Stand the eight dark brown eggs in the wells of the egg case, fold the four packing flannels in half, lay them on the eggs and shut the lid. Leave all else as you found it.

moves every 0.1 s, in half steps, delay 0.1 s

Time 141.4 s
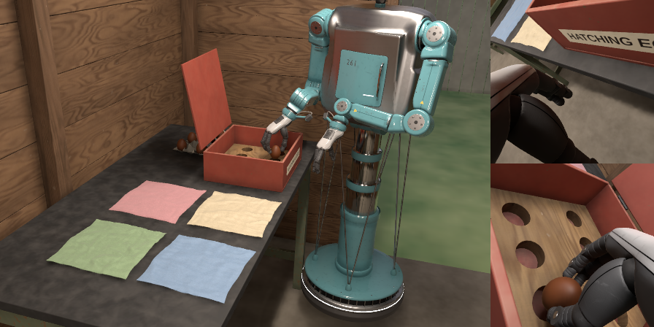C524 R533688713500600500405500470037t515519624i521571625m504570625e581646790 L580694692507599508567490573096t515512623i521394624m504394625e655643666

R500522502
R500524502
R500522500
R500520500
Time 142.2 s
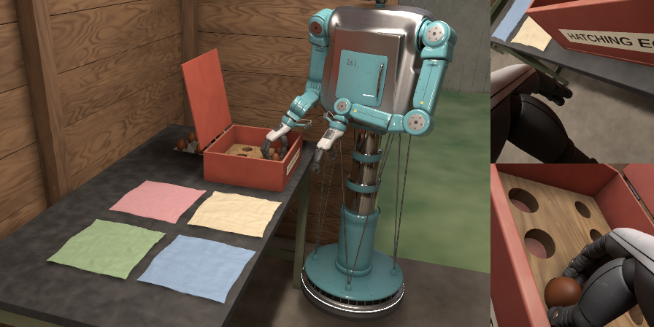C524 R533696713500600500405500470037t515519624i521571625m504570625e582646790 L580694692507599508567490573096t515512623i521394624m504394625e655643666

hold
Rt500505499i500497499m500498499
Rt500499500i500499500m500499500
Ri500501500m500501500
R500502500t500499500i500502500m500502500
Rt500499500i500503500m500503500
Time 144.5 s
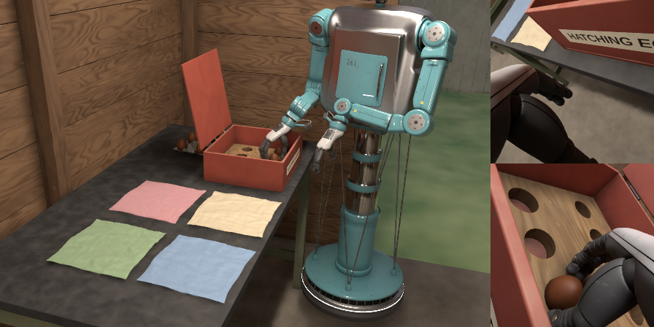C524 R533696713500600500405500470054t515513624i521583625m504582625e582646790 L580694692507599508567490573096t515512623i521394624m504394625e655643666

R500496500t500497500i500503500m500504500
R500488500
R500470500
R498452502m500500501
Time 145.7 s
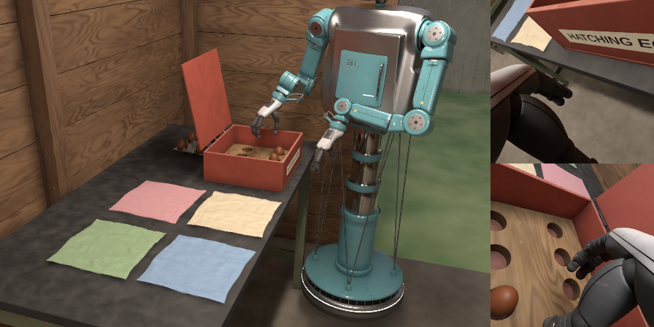C524 R524673723500600500412500452063t515507624i521586625m504586625e569641802 L580694692507599508567490573096t515512623i521394624m504394625e655643666

R474480566500476500500
R482490576500482500500
R487496583500486500500
R490498586500490500500
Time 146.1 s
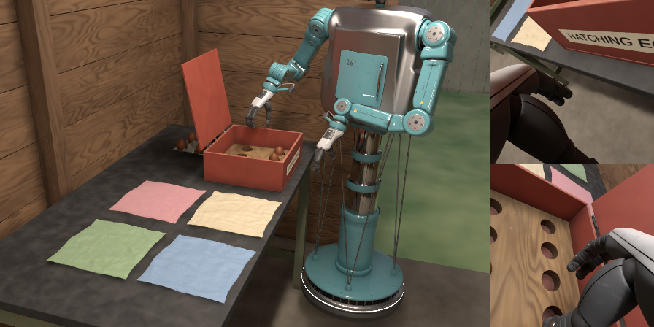C524 R518669737500600500422500437063t515508624i521585625m504586625e563628820 L580694692507599508567490573096t515512623i521394624m504394625e655643666

R490500588500490500500
R488502589500488500500
R484504589500484500500e536436544
R480506588502482500500e541460527
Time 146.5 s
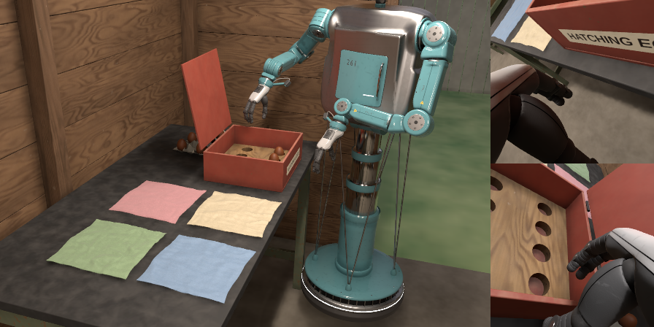C524 R515668756500600499428500430063t515507624i521585625m504586625e568610836 L580694692507599508567490573096t515512623i521394624m504394625e655643666

R477506589502482500500e537472518
R478506587500480500500e530478512
R471510580500480500500e518494504
R459516567502480500500e500518492
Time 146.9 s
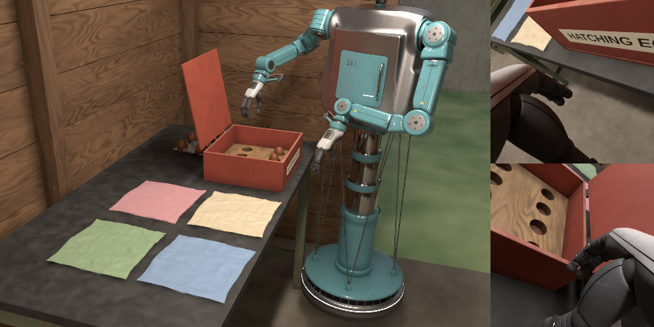C524 R511669775500600500439500421063t515507624i521585625m504586625e576603840 L580694692507599508567490573096t515512623i521394624m504394625e655643666

R447522548500482500500e482544478
R435528529500484500500e459550469
R425534519500486500500e435536470
R419536514502486500500
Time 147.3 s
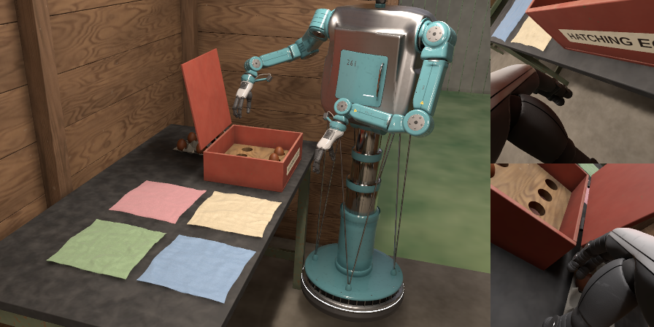C524 R500674786500600499449499414063t515507624i521585625m504586625e573610836 L580693692507599508567490573096t515512623i521394624m504394625e655643666

R419538514502486500500
R424538513502488500500
R436536511502490500500
R455536509
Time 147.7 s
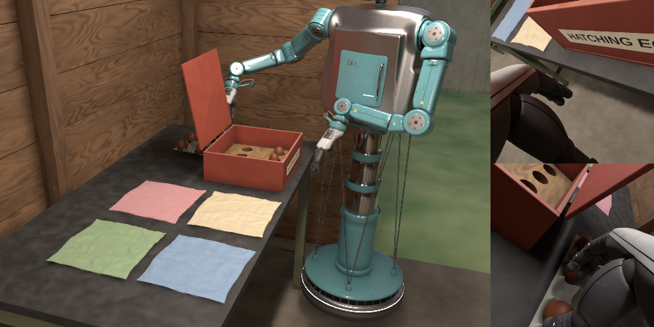C524 R483682788501600500458500409063t515507624i521585625m504586625e555614829 L580694692507599508567490573096t515512623i521394624m504394625e655643666

R474540505500496502500
R491540502
R500540502502500500500
R500538500
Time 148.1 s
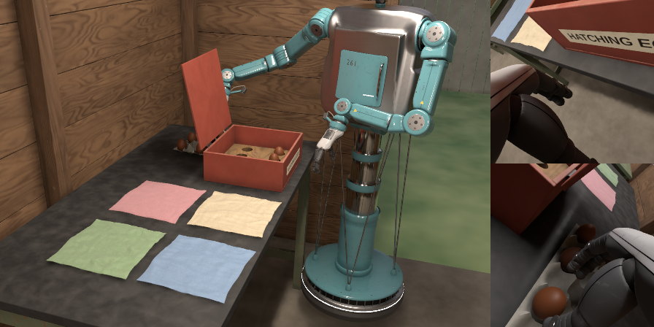C524 R476690790500600499462499408063t515507624i521585625m504586625e548618822 L580694692507599508567490573096t515512623i521394624m504394625e655643666

R500532500
R500522500
R500512500
hold
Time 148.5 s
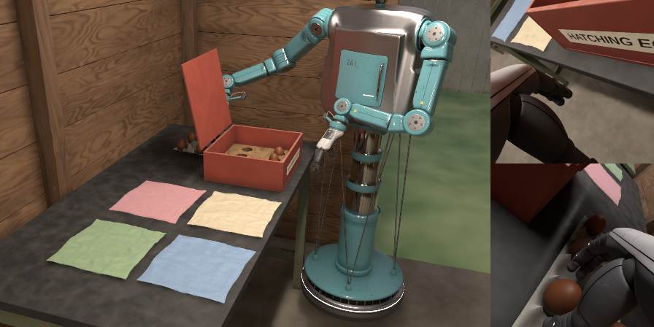C524 R476697790500600500462500408063t515507624i521585625m504586625e547621819 L580694692507599508567490573096t515512623i521394624m504394625e655643666

hold
R500500500
hold
Rt500506500i500495500m500495500
hold
Rt500506500i500495500m500495500
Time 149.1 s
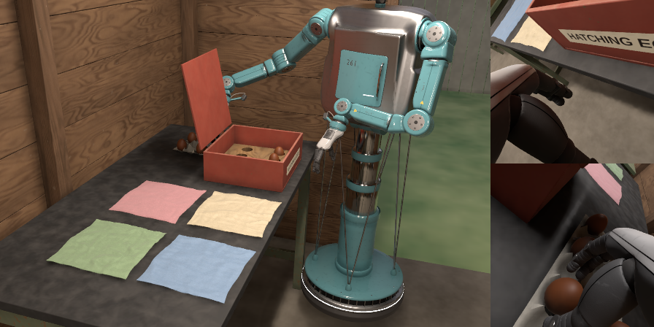C524 R476698790500600500462500408059t515510624i521583625m504584625e547621818 L580694692507599508567490573096t515512623i521394624m504394625e655643666

Rt500505500i500495500m500495500
Rt500504500i500495500m500495500
Rt500504500i500495500m500495500
Rt500504500i500495500m500495500
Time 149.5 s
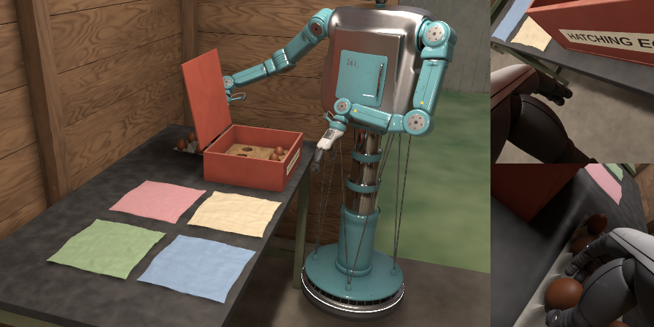C524 R476698790500600500462500408047t515516624i521577625m504578625e547621818 L580694692507599508567490573096t515512623i521394624m504394625e655643666

Rt500504500i500495500m500495500
Ri500495500m500495500
Rt500504500i500498500m500501500
Rt500502500m500499500
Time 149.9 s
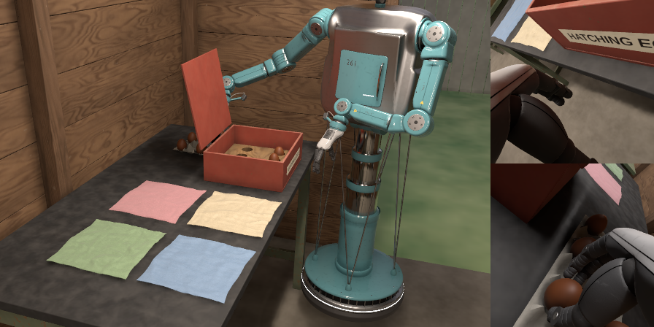C524 R476698790500600500462500408039t515519624i521572625m504573625e547621818 L580694692507599508567490573096t515512623i521394624m504394625e655643666

Rt500506499i500497499m500498499
Rt501508499i500495499m500496499
Rt501506499i500496499m500497499
Rt501506499i500495499m500496499
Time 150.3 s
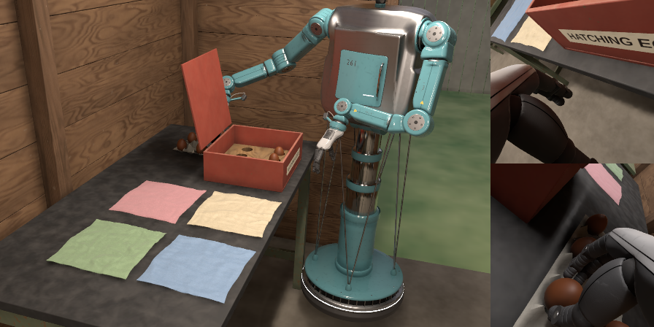C524 R476698790500600500462500408038t515520624i521572625m504574625e547621818 L580694692507599508567490573096t515512623i521394624m504394625e655643666

Rt500506499
hold
hold
R500492500
R500480500
